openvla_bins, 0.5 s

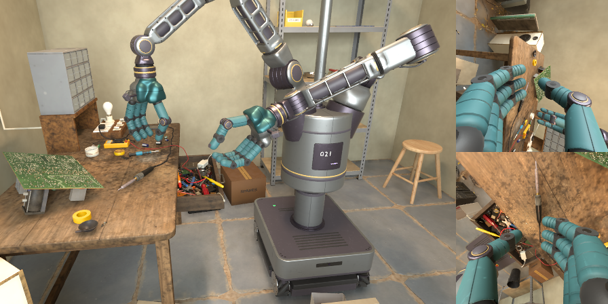R -321 -76 1297, 0 93 37, -89 -17 43, 49, tips 0 -40 231, 37 37 234, 0 38 235, -37 38 235. L -30 -4 1097, -82 52 -22, -37 -79 -49, 31, tips 0 31 232, 37 -28 235, 0 -28 235, -37 -28 234. Camera 1347, 0 -93 -36

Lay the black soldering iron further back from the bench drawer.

129 127 128 128 128 128 62 128 128 128 128 128 128 128 128 128 128 128 128 128 128 128 128 128 128 39 128 128 128 128 128 128 128 128 128 128 128 128
